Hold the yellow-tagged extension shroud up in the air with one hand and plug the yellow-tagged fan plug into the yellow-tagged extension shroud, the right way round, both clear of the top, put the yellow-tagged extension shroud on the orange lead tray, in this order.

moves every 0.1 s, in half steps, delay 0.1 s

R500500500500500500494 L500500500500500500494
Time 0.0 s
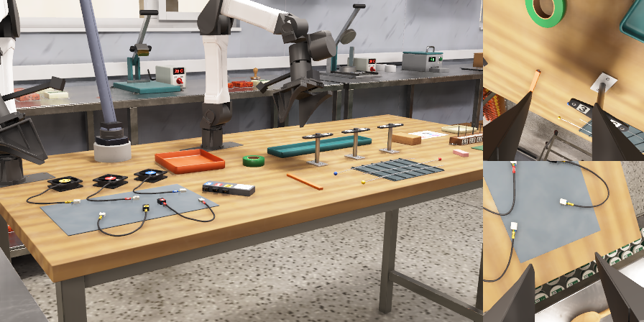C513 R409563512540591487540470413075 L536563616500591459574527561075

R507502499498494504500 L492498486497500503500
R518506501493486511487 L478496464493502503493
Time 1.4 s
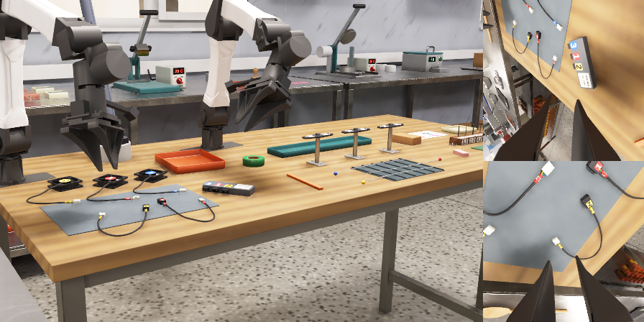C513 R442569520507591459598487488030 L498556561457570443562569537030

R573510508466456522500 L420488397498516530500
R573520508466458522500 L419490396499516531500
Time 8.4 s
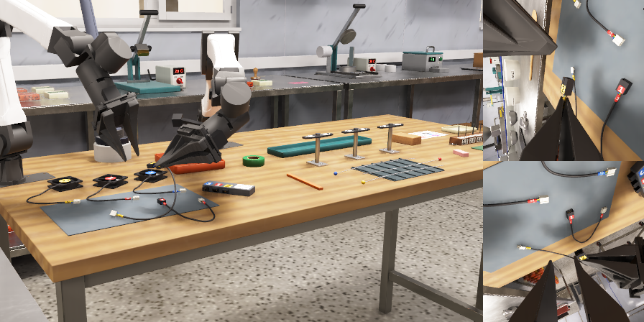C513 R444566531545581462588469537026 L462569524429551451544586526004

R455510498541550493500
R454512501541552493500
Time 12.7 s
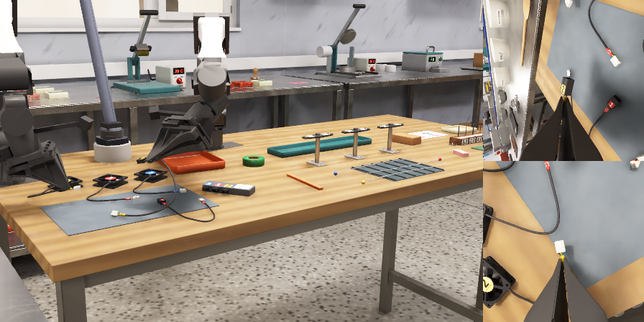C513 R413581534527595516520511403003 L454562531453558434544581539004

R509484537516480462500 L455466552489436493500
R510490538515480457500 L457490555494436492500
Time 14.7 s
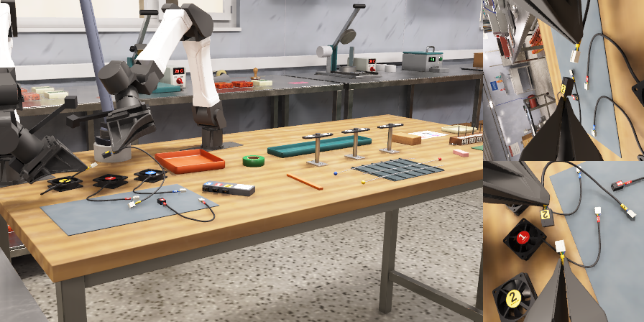C513 R420575546559574532541506409003 L437569551525550417518582555004

hold
hold
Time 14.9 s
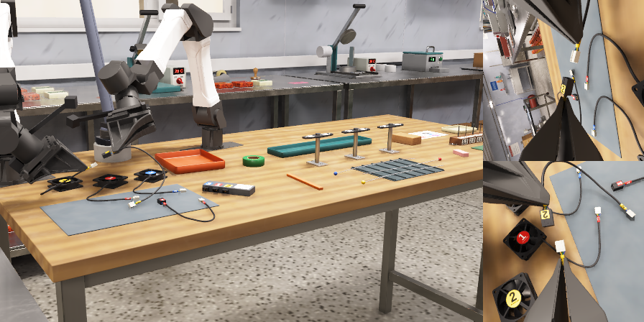C513 R420575546559574532541506409003 L437569551525550417518582555004

hold
hold
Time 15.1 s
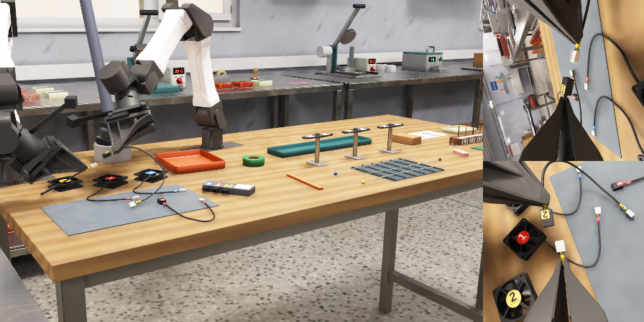C513 R420575546559574532541506409003 L437569551525550417518582555004

hold
hold
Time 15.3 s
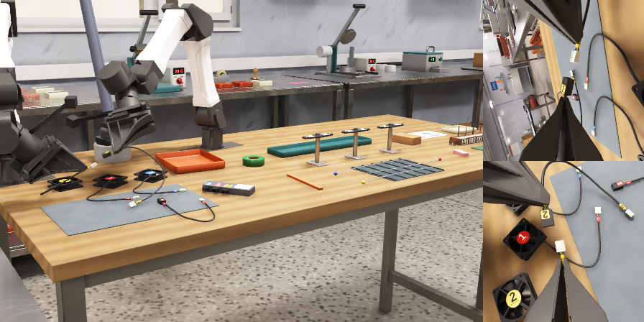C513 R420575546559574532541506409003 L437569551525550417518582555004

R502496506
R502494512508500494500
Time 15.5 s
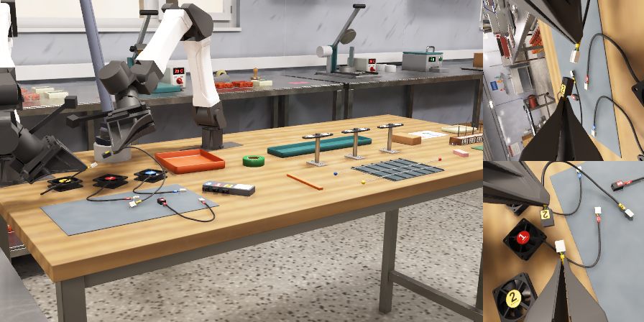C513 R420575546559574532541506409003 L437569551525550417518582555004

R502488519514502489500
R509486521512500490500
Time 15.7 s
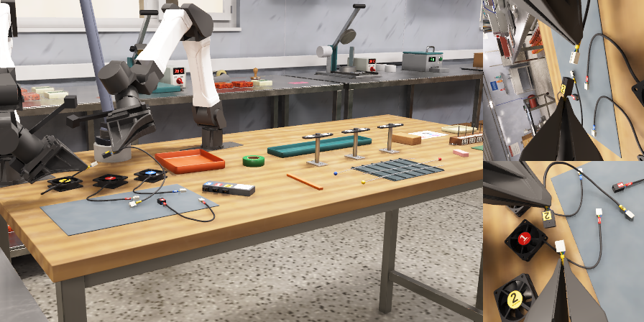C513 R420574547562571534541508409003 L437569551525550417518582555004

R514488517508500494500
R512492511
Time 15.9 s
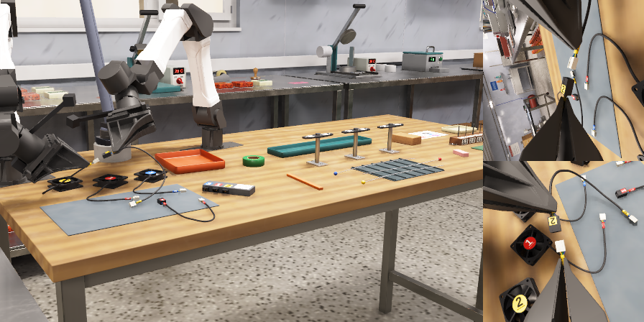C513 R422573548563569536541509409003 L437569551525550417518582555004

hold
hold
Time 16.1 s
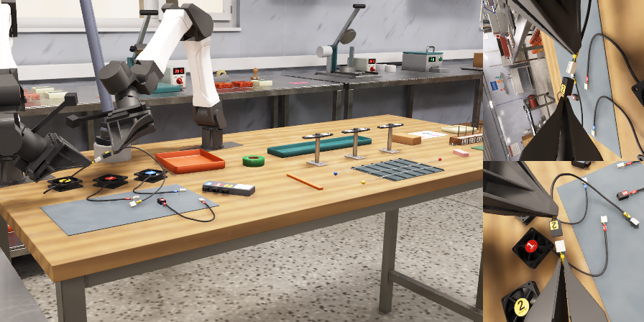C513 R422573548563569536541510409003 L437569551525550417518582555004

R502496506
hold
hold
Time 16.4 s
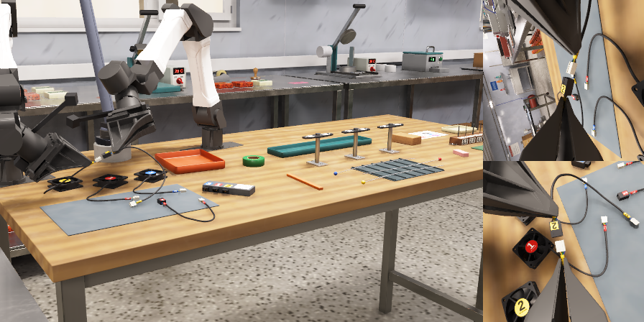C513 R422573548563569536541510409003 L437569551525550417518582555004

R505494506502502496500 L501506502
R506492508 L502502499500500500500
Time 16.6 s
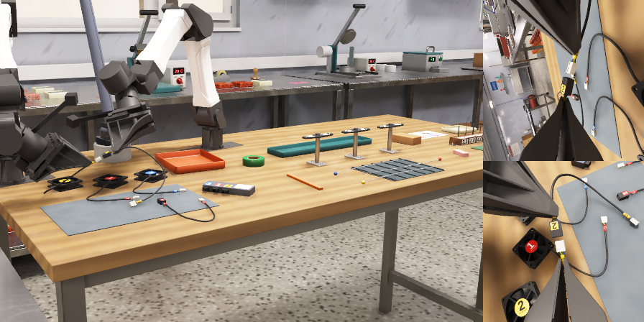C513 R422572548563569536541510409003 L437569551525550417518582555004

R508494509502500496500 L500500500
R508494507
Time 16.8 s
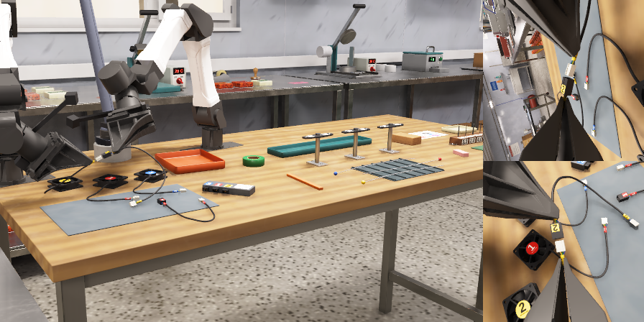C513 R422572549564568536541510409003 L437569551525550417518582555004

R509494508502500496500 L496502501500502500500
R511492507503500495500 L493502501
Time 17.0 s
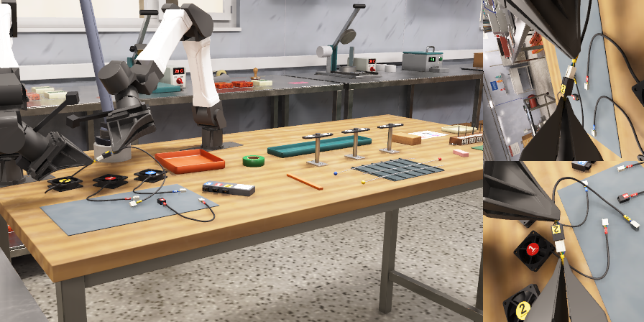C513 R423572549563569536540510409003 L437569551525550417518582555004

R511490507 L486500501500504503500
R512486508504498492500 L476500502499508506500
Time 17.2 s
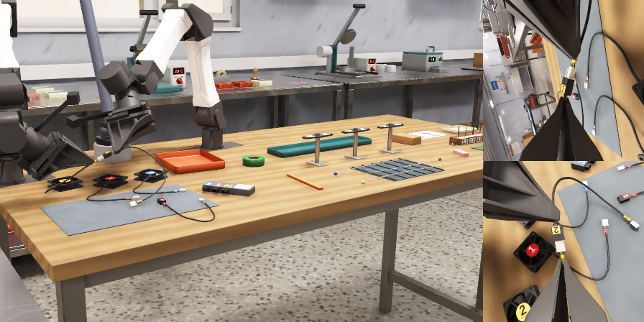C513 R423572549563568536540510409003 L437569551526550417518582555004

R515482509503498487500 L464502503500512510500
R515476509504498486500 L455502505502516512500
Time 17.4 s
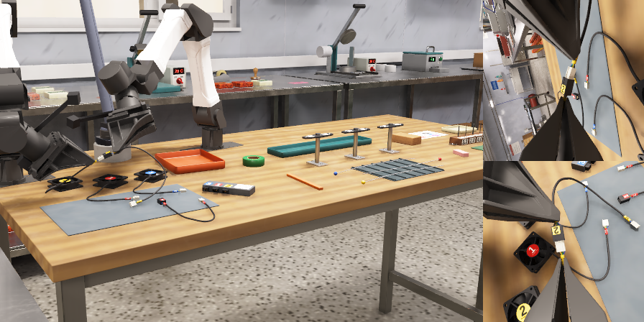C513 R423572549564568536540510409003 L437569551525550417518582555004

R515476509504498486500 L454502504
hold
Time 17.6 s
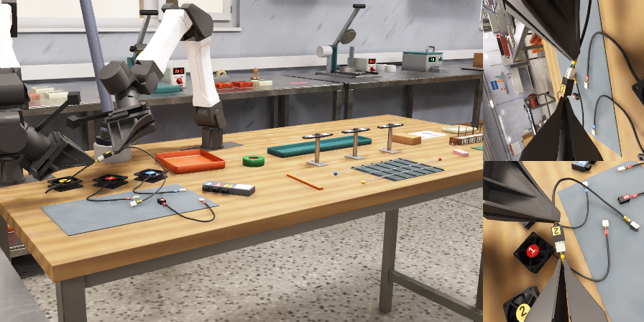C513 R423572549564568536540510409003 L437569551525550417518582555004

R515476509
hold
hold
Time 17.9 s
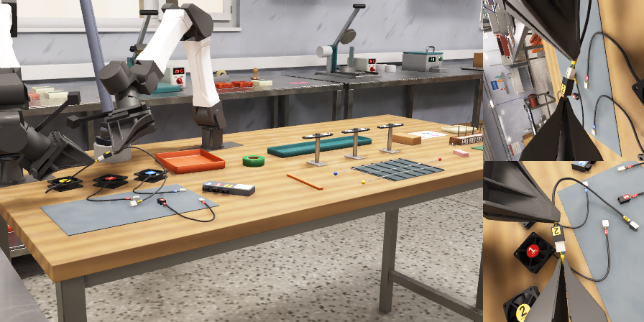C513 R423572549564568536540510409003 L437569551525550417518582555004

R518472503501498492500 L455506505
R520468499499496498500 L457510507503516510500
R523462500497496500500 L451510509503518510500
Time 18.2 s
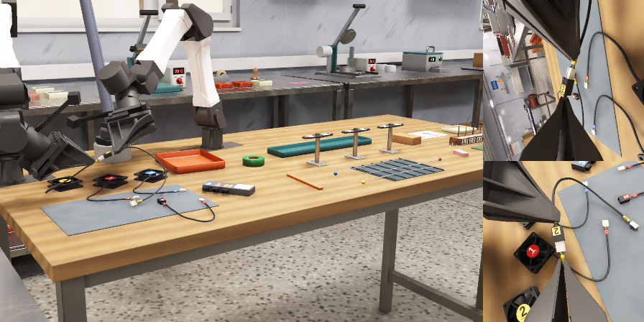C513 R424572549562570536540511409003 L437569551525550417518582555004

R527456501498496494500 L440512512506522513500
R532448505504496479500 L420516516507530518500
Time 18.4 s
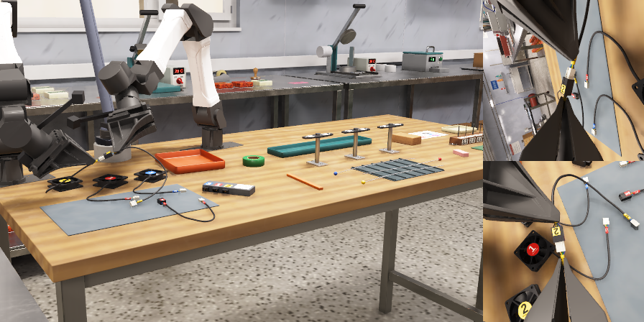C513 R424571549557574535540512409003 L437569551525550417518582555004

R540438511508496465500 L398518523509538521500
R549422517512494454500 L373522530511546527500
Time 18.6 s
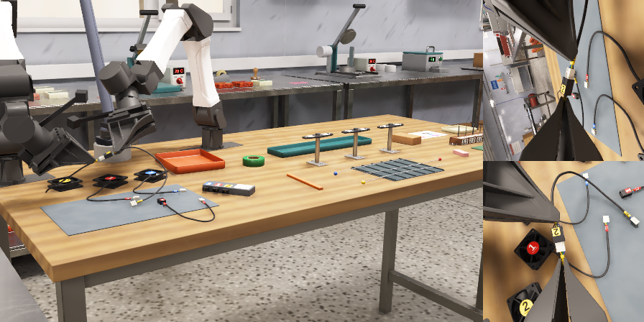C513 R424571549557574535540512409003 L437569551525550417518581555004

R556406522513492446500 L348526540514556533500
R561394525514490440500 L330530547516564536500
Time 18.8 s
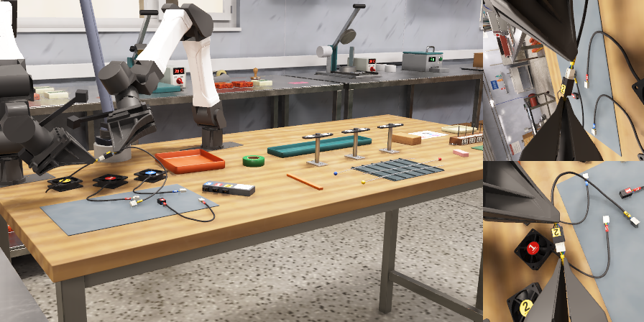C513 R424571549557574535541512409003 L437569551524551417518581555004

R563382527517488435500 L315532554519570539500
R561382525 L316532555
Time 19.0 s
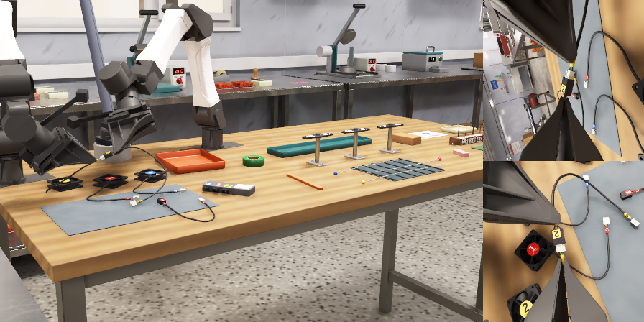C513 R425570549558573535541511409003 L436569551523551417518581555004

R561382525517488435500 L316532555
hold
hold
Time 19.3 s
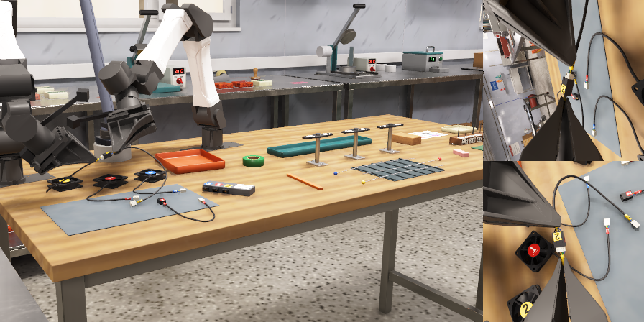C513 R425570549558574535541511409003 L436569552523551417518581555004

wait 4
R552408517518490455500 L349526545515556532500
R543432512517490473500 L381520534512544524500
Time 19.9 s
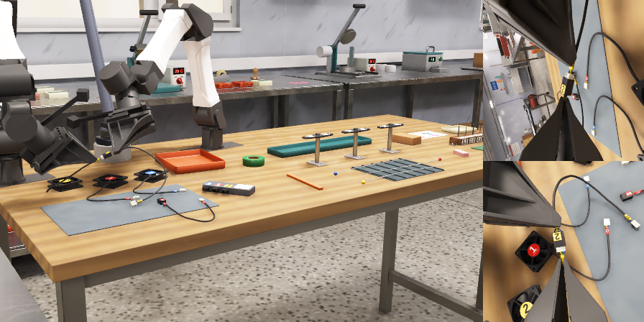C513 R425570549557574536541512410003 L436569552524551417518582555004

R531456506514492486500 L418512522508530517500
R520478502507496492500 L455504511505516509500
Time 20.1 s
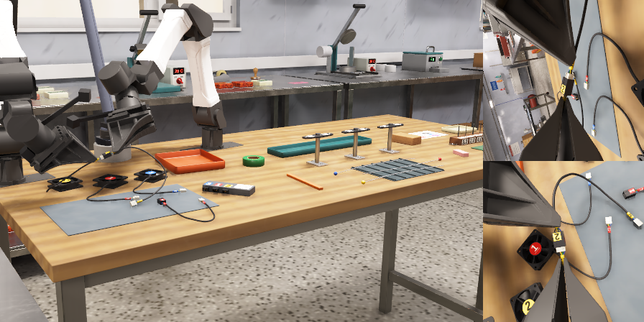C513 R424570549553576539542516411003 L437569551524551417518582555004

R506498498503500500500 L489496506501504502500
R493512495499500508500 L520488499499494496500
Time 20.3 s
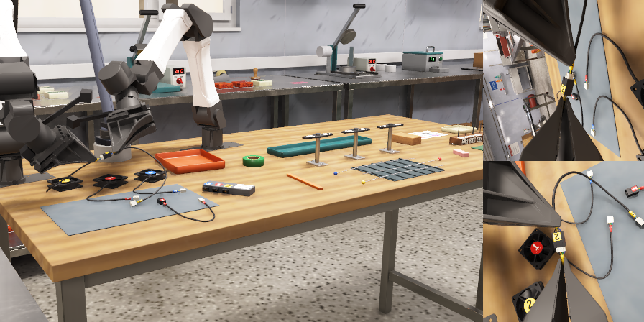C513 R424571550552576539542517411003 L437569551525550417518582555004

R489518493497500513500 L532486498498490494500
R488522492494502515500 L540484496497486493500
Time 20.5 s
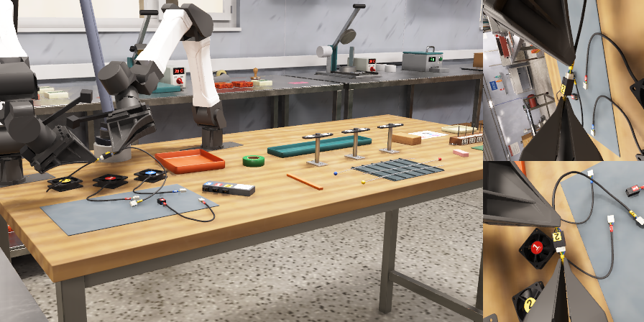C513 R424571550551576540542518411003 L438569551526550418517582555004

R488522492 L537482498
R488518492 L532482498497490493500
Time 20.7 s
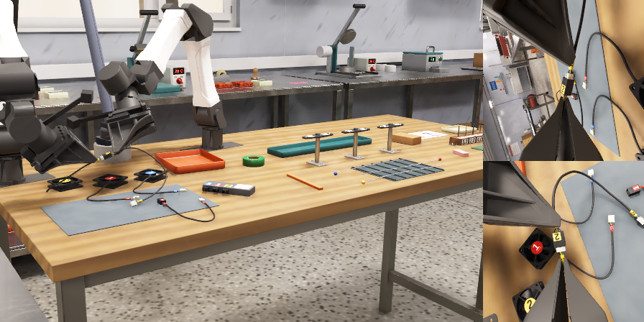C513 R424571550551577539542518411003 L438569551527550418518581555004

R499508496498500504500 L510490500499498498500
R507498497499500498500 L488496502500504503500
R507498497500500497500 L484496503500506503500
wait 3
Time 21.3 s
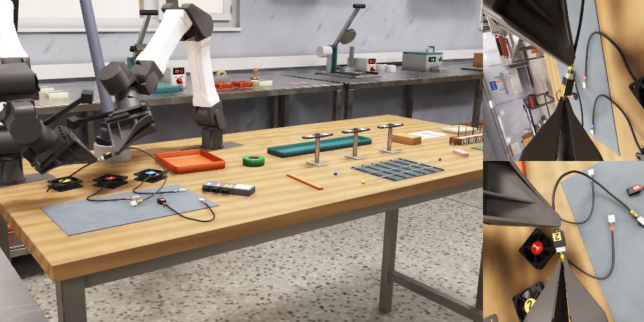C513 R424571550551576540542518411003 L437569551526551418518581555004

R503500497499500498519 L494496499500502503500
R499500498500500500500 L498496501500500500500
R487490490 L496496501
